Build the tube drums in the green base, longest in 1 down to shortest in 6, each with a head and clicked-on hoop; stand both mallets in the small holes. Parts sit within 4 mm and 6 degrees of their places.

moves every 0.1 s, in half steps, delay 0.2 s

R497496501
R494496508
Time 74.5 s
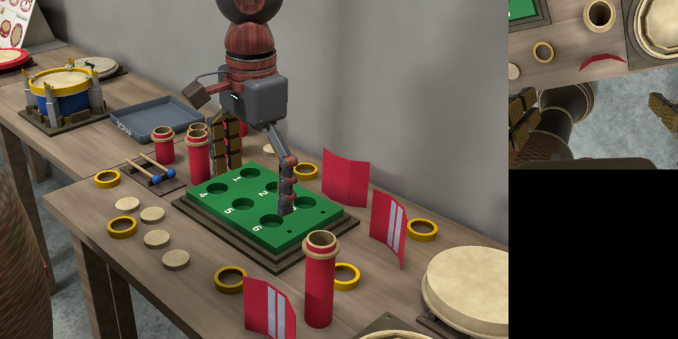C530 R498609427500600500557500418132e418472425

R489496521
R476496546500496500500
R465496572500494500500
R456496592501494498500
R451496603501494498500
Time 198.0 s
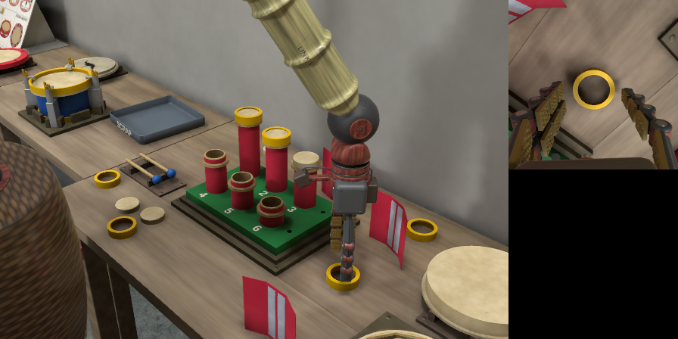C530 R537669465500600500496500400075e472517453

R496512500
R496524500
R497528501
R497526501
R497516501501500498477
R497506501
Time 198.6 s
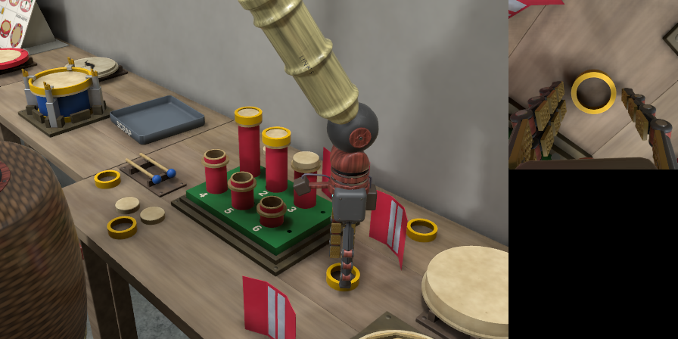C530 R537674465499600500496500400075e474521453

R496502500
hold
hold
hold
R498496499
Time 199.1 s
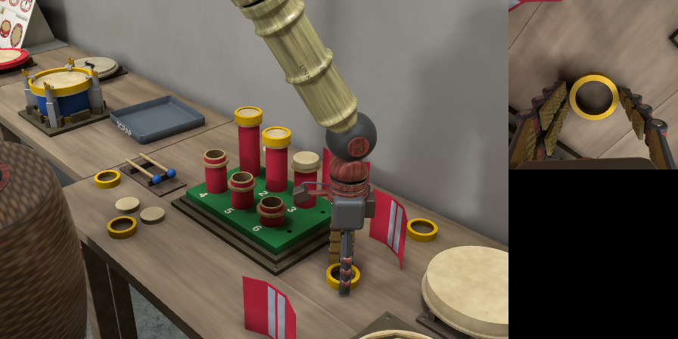C530 R537676465500600500496500400066e475522453

hold
hold
hold
R497484501500500500490
R496466505
R494438513
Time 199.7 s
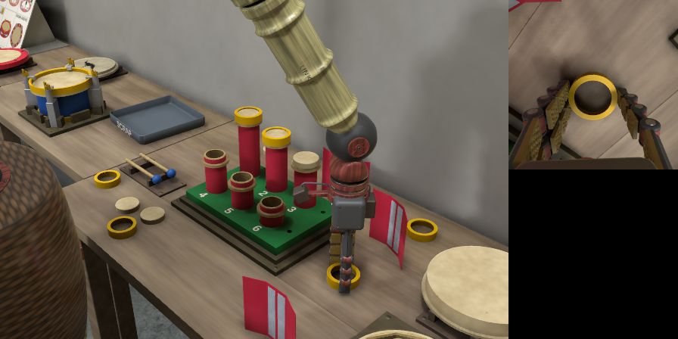C530 R537676465500600500496500400060e475522453

R490418524500502500500
R487406540
R482406556499504502500
R480412567499506502500
R476418577499506502500
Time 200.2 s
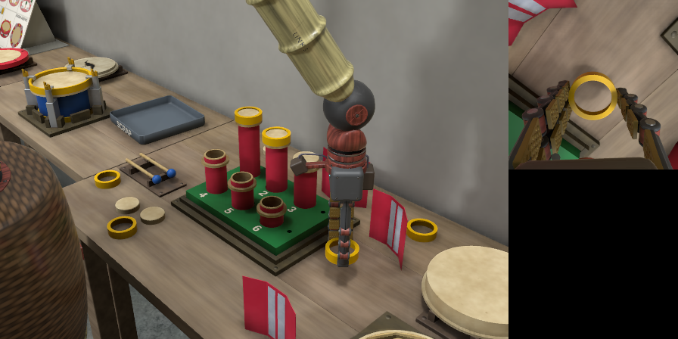C530 R536659471501600500495501400060e467508456

R475424583502506501500
R473430587502506501500
R473436588502506501500
R472440590499506502500
R472446595500508500500
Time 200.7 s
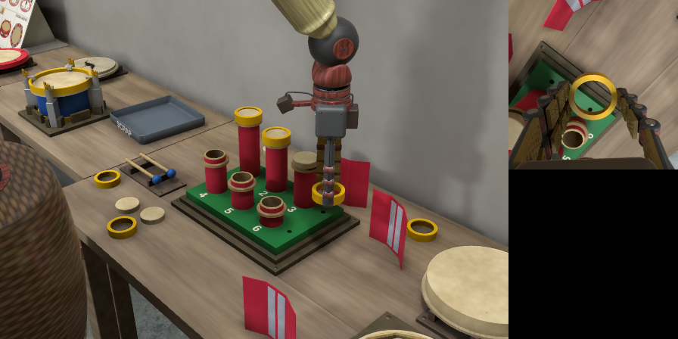C530 R530641491500600500489500401060e457497465

R472458595500508500500
R474488585502506501500
R480514566502504501500
R489528536
R496524514
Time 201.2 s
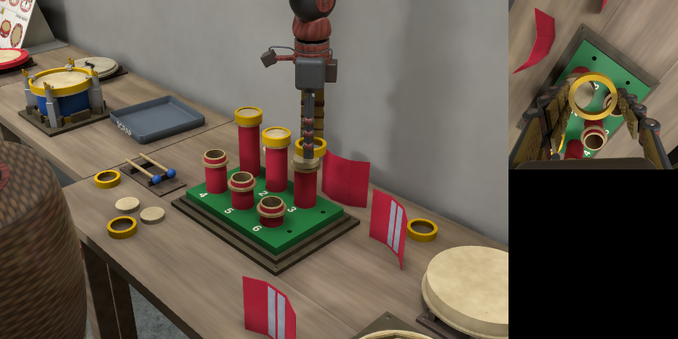C530 R524631512500600499484500401060e452494473

R498512499
hold
hold
hold
hold
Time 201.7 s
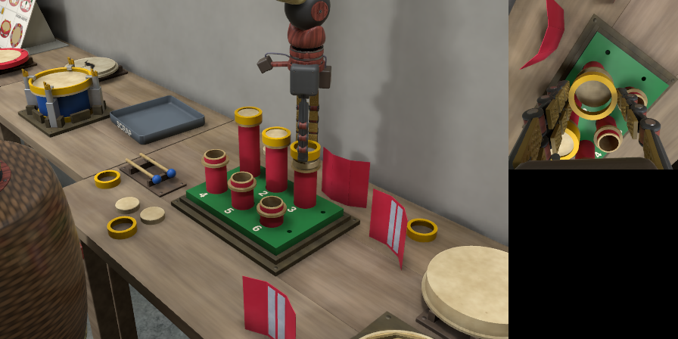C530 R522637517500600500483500401060e453498477

R501498498
hold
R502498494
hold
hold
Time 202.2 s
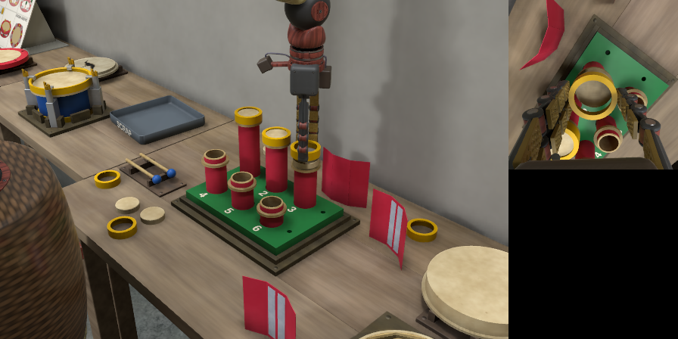C530 R522637517500600500483500401060e453498477

R499496497
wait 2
R499498497
R499502497
R497506497
R496508498
R498508499
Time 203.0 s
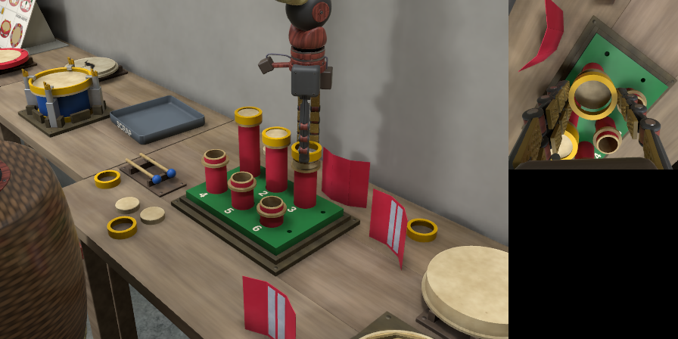C530 R523638516500600500483500401060e454498477

R498510499
R499510497
R497510497
R499508497
R497508497
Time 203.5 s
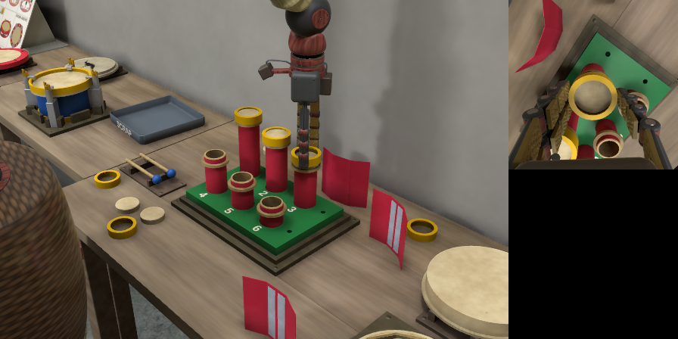C530 R523641517500600500483500401060e455500477

R499510497
R497510497
R497510497
hold
hold
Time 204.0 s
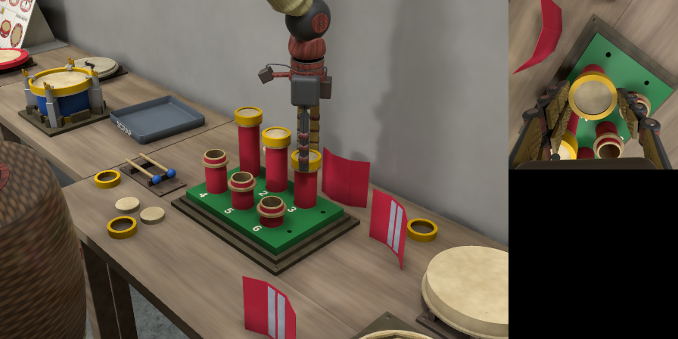C530 R523642517500600500483500401060e455501478

R497504497
R497498497
R497492497
R497486497
hold
hold
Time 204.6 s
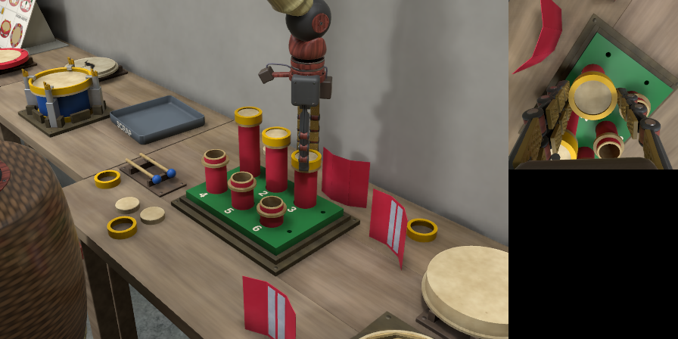C530 R523642517500600500483500401060e455500478

hold
hold
hold
hold
hold
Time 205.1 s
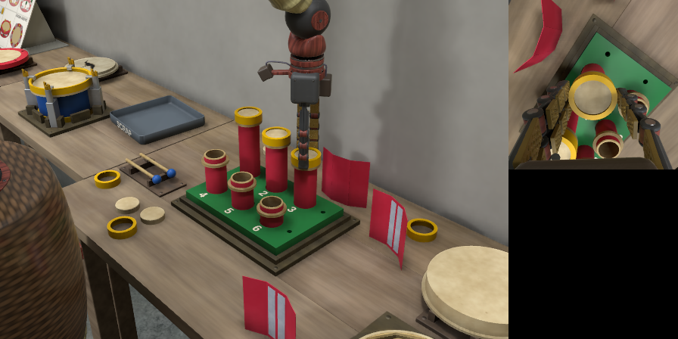C530 R523641517500600500483500401060e454500477

R496494498
hold
hold
hold
R499502497
R501508498500500500510
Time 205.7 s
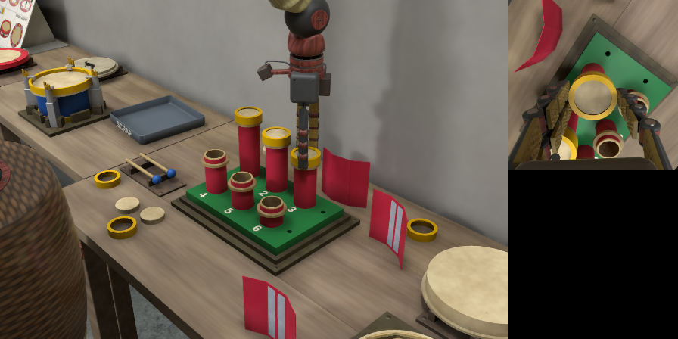C530 R522641517500600500483500401060e454500477

hold
hold
hold
R497498497
hold
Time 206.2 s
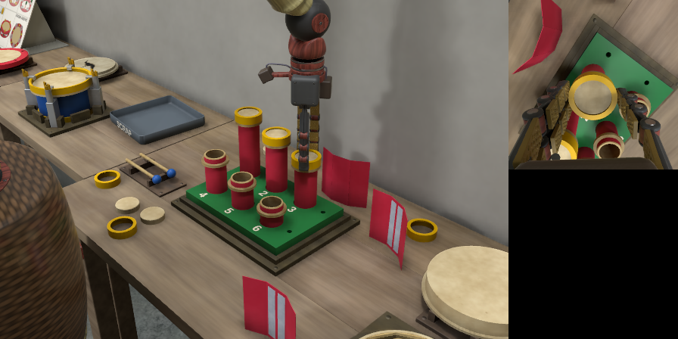C530 R523642517500600500483500401061e455501478

hold
hold
R498482499
R494462498
R481434498
R460418498500498500497
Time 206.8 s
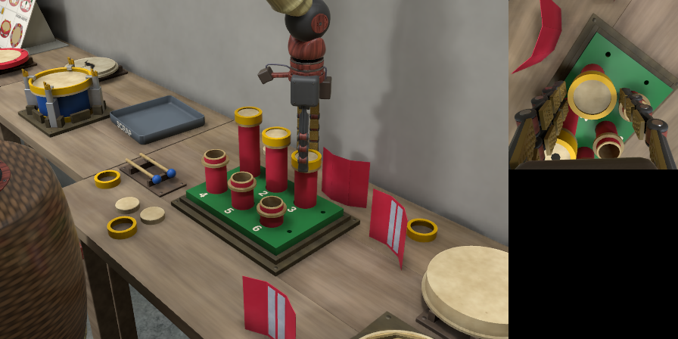C530 R523641517500600500483500401070e454499477

R428430501500494500500
R401458503499490502500
R385496505499488502500
R385516505499490502500
R384532502499490502500
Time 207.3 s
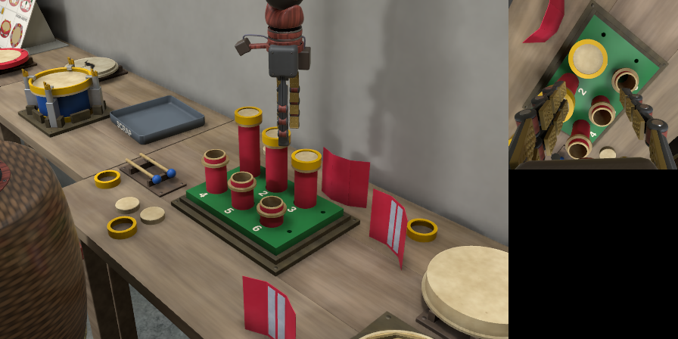C530 R507627517501600500488500401068e439485474

R385532503501490503500
R386536501501490503500
R387538499501490503500
R389542500499490502500
R393546501500490500500
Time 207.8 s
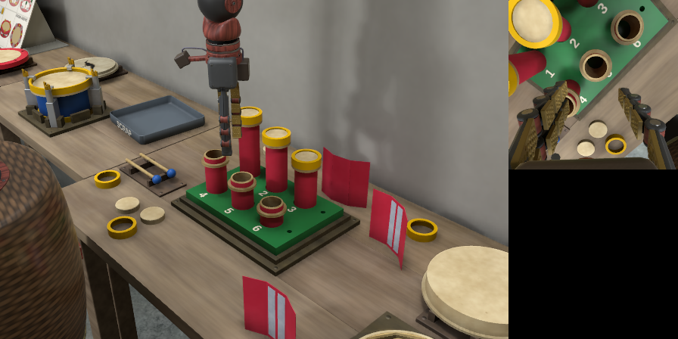C530 R481634518501600500496500400067e430482476

R394554502502490501500
R399562502502490501500
R409570500501492503500
R419578500501492503500
R439582500
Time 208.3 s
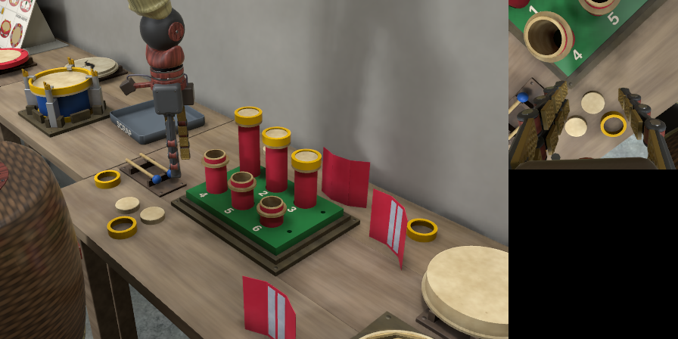C530 R451649519501600500505500400067e421487485

R457580499502496501500
R479562498
R490540498
R498514499
hold
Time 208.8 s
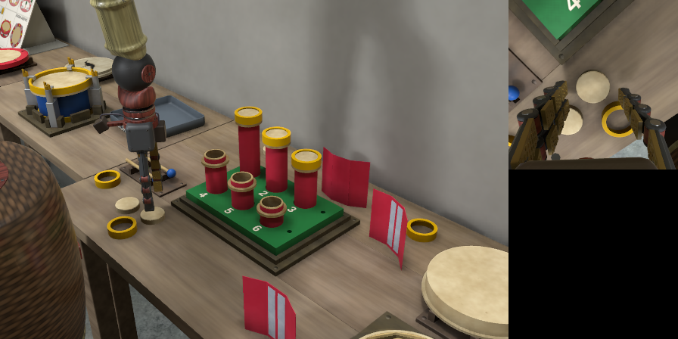C530 R440668519500600500509500400067e423499495

hold
hold
hold
R501504498
R501512498
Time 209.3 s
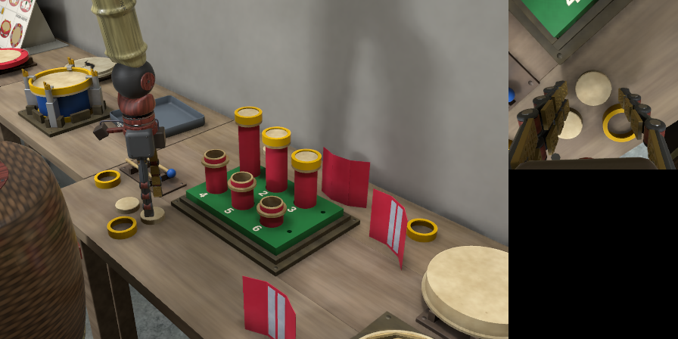C530 R439670519500600500509500400067e423500495

R500522496
R499526497
R499522497
R499512497500500500486
R500504496
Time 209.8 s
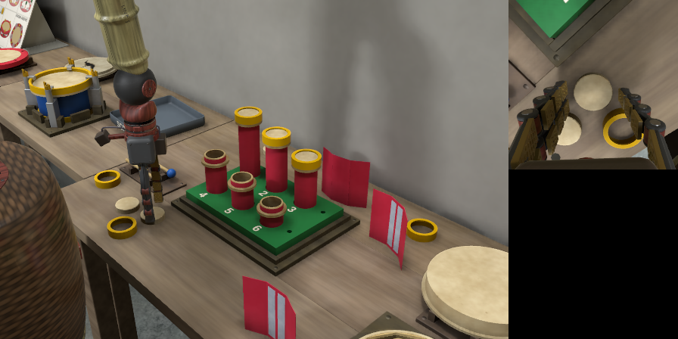C530 R440675519500600500509500400067e425504498

R499500497
hold
R499498497
hold
hold
